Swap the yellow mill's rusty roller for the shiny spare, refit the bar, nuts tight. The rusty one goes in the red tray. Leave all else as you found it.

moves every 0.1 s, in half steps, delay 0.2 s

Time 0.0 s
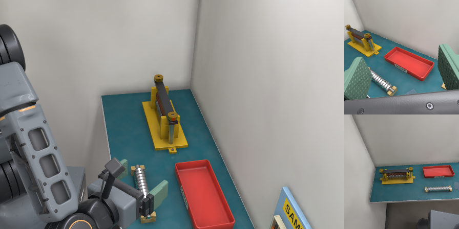C537 R495650395559507580580492441094e426591405

hold
B500500503
B500500511
B500500522
B500500534
B500500544
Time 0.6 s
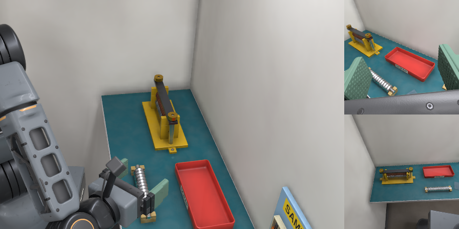C537 R496650397558507581581492443094e426591405

R500500503 B500500554
B500500562
B500500569
B500500574
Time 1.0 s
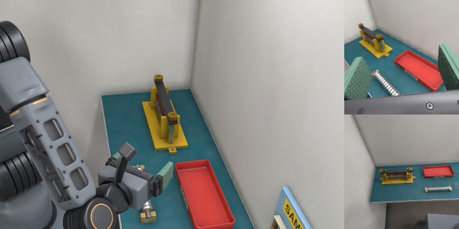C537 R497650409547507588588492454094e427591408

B500500578
B500500582
B500500583
B500500583
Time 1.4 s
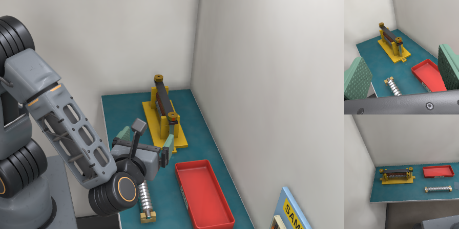C537 R495650429526507596596492474094e427591412

B500500581
B500500578
B500500571
B500500566
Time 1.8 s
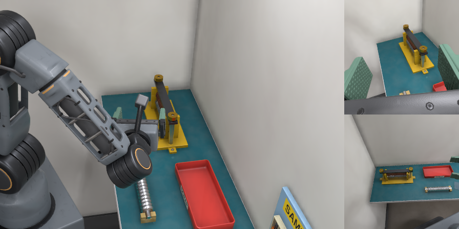C537 R489650450503507600600492498094e427591418

B500500558
B500500549
B500500539
R501500498 B500500528
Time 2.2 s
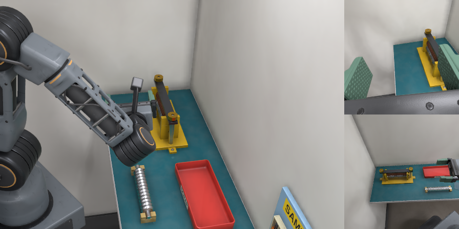C537 R480650465484507599598492516094e425591422

B500500517
R501500498 B500500508
B502500511
B505500526
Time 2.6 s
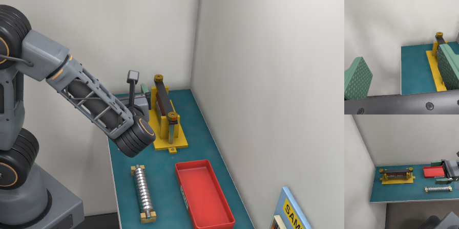C537 R476650470477507597597492523094e424591423

B509500545
B512501560
R499500502 B513501567
B513501568
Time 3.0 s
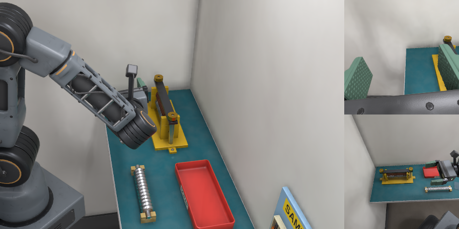C537 R472650478469507595594492532094e425591426

B513501565
B512501557
B509500543
B505500526
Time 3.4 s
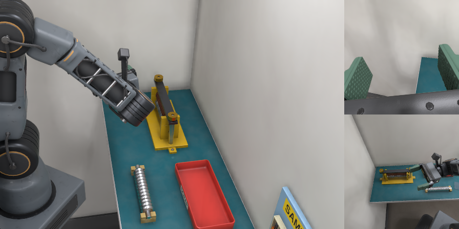C537 R461650494451507587586492550094e425591434

hold
R501500498
hold
hold
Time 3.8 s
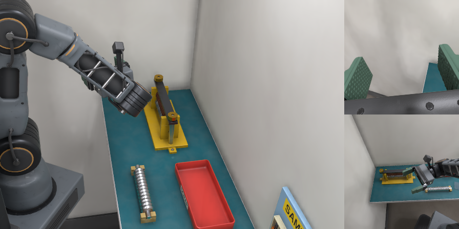C537 R457650499445507583583492555094e424591438

hold
R512506501491500496460
R528514503480500490460
R546524504467502484460
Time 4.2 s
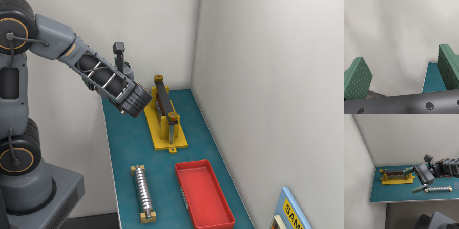C537 R457650499445508583583492555094e424591438

R558530505458502479460
R565534505454502479463
R570534506452504478500
R571534504450504476500
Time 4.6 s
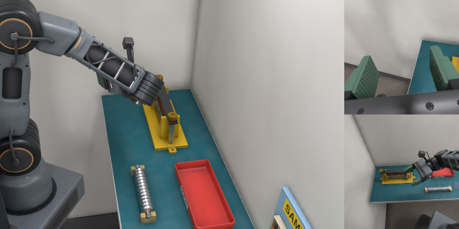C537 R467655500448535578583496556068e426591438

R569532503452504475500
R569532503452506475500
R569532503452506475500
R569532503453506473500
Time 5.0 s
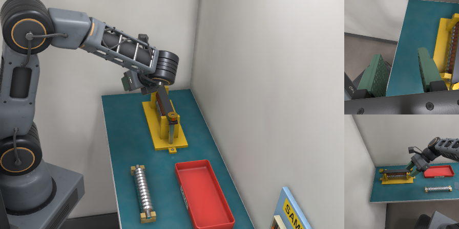C537 R482662501459568561584502554044e431592441

R569532500453508473500
R567532499453508473500
R564536500454508472500
R557542499456506473500
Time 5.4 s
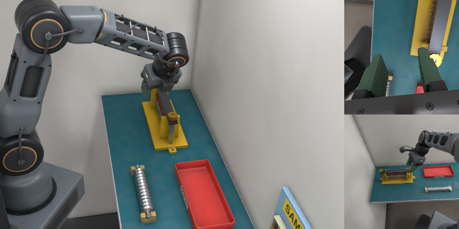C537 R497669501477591535587504549044e438595446

R548546498459506475500
R531542498470506481500
R514534498479504488500
R502518497
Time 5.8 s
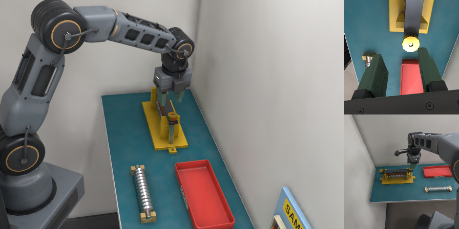C537 R508678501496600506590501543044e444598454

R498508499497500498500
hold
hold
R503512502500514500500
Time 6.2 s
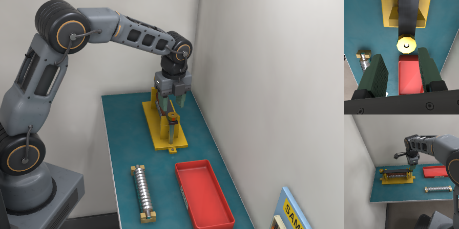C537 R509681501500600500591500542044e446600456

R506526505500530500500
R508542506500538500500
R507550507500536500500
R505544504500522500500
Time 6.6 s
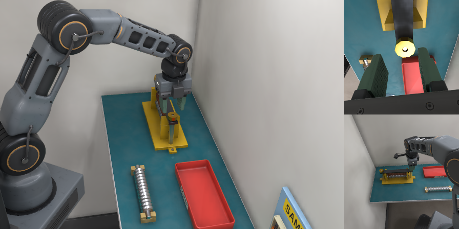C537 R510685502500600500596500530044e447601457

R502532501
R498516499
hold
hold
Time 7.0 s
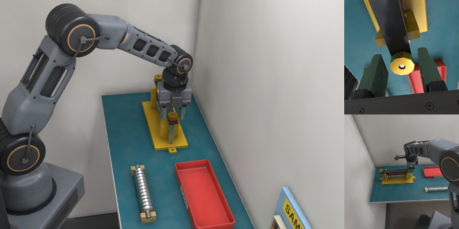C537 R511693502500600500599500517044e450603460

R500498500500500500475
hold
R502500501
hold
hold
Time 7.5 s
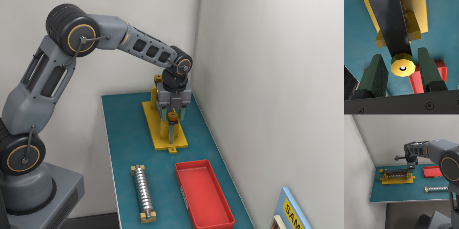C537 R511693502500600500599500517043e450603460

hold
hold
hold
R498500499500450500500
R498500499500400500500
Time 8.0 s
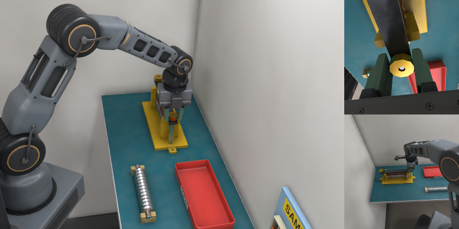C537 R511693502500600500599500517031e450603460

R498500499500378500500
R500500500500378500500
R500500500500376500500
R500500500500376500500
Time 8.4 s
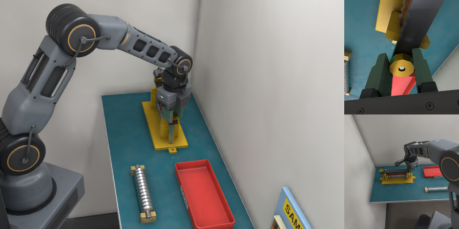C537 R511693502500600500567500575031e450603460

R500500500500376500500
R502500501500376500500
R500500503500376500500
R500500503500376500500
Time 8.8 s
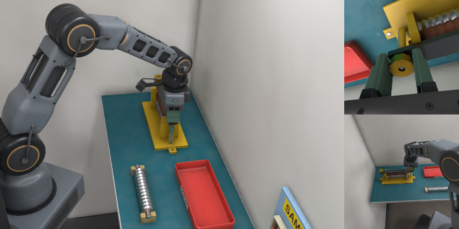C537 R511693502500600500483500599031e450603459

R500500503500374500500
R500500503498376499500
R499500504498374499500
R499500504498374499500
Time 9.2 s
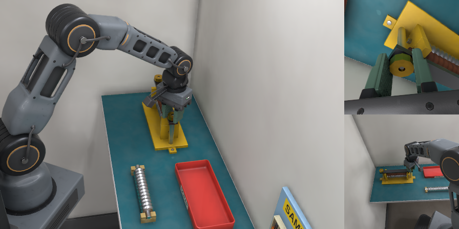C537 R511693502500600500413500549031e450603459

R498500506498374499500
R496500505500376500500
R496500505500376500500
R496500505500376500500
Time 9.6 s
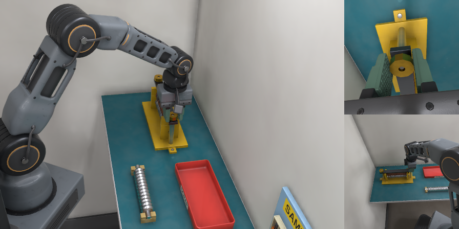C537 R511693502500600500408500462031e450603459

R496500505500374500500
R495500504500376500511
R495500504500376500500
R495500504500384500500
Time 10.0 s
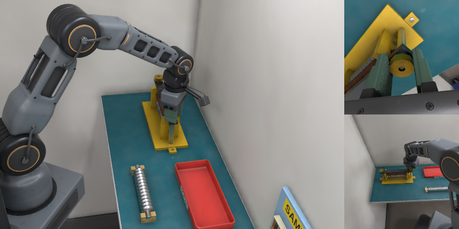C537 R511693502500600500472500404031e450603460

R499498502500426500500
R501500498500470500500
hold
hold
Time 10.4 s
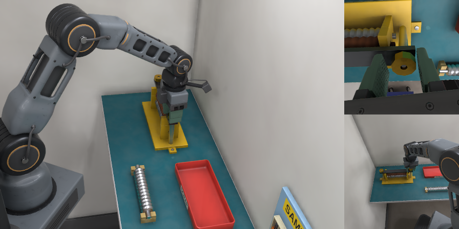C537 R511693503500600500537500407042e450603460

hold
hold
R501502498500550500500
R502504497500600500500
R501504498500622500500
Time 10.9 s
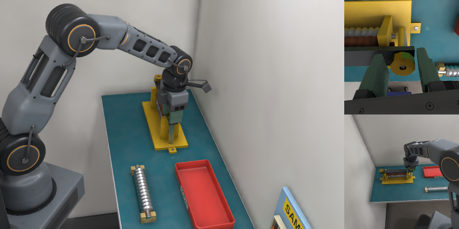C537 R511693502500600500535500406042e450603460

R500502500500626500500
R500500500500626500500
R500500500500624500500
R500500500500624500500
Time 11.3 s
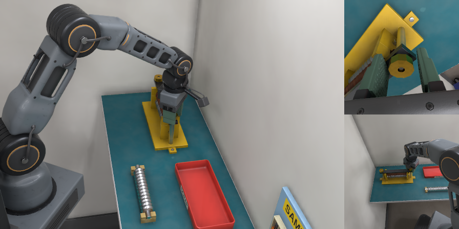C537 R511694502500600500451500413042e451603460

R500500500500624500500
R500500500500626500500
R500500500500624500500
R500500500500624500500
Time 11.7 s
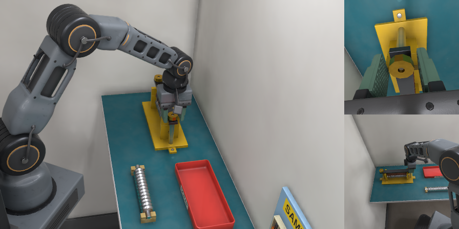C537 R511694502500600500401500484042e451604460

R500500500500624500500
R500498500500624500500
R500498500500624500500
R500500500500624500500
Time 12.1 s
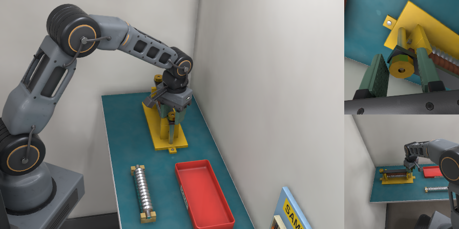C537 R511694502500600500426500567042e451604460

R500500500500624500500
R500500500500624500500
R500500500500624500500
R500500500500624500500
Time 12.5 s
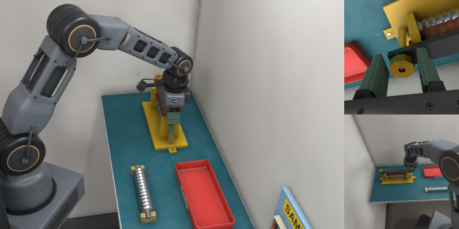C537 R511693502500600500506500600042e451604460

R500500500500624500500
R500500500500624500500
R500500500500624500500
R500500500500626500500
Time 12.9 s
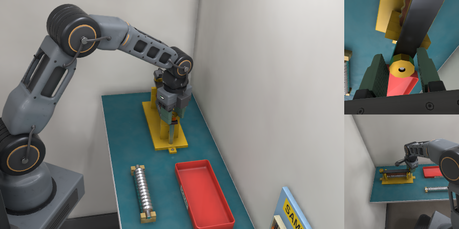C537 R511693502500600500582500558042e451604460

R500500500500624500481
R500500500500624500500
R500500500498616499500
R500500500498576499500
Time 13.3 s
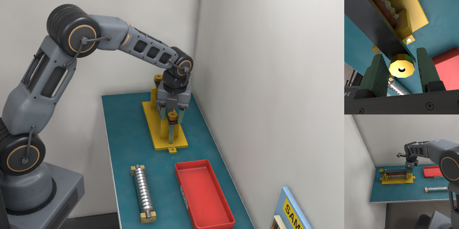C537 R511694502499600500596501472042e451604460

R500500500500522500500
R500500500500456500500
R500500500500404500500
R500500500500380500490
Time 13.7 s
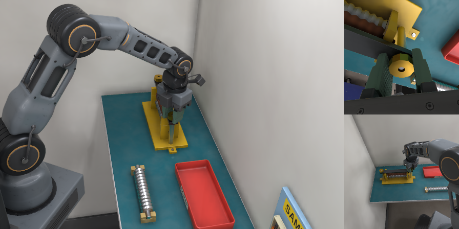C537 R511694502500600500578500437030e451604460

R500500500500376500500
R500500500500376500500
R500500500500376500500
R498500499500376500500
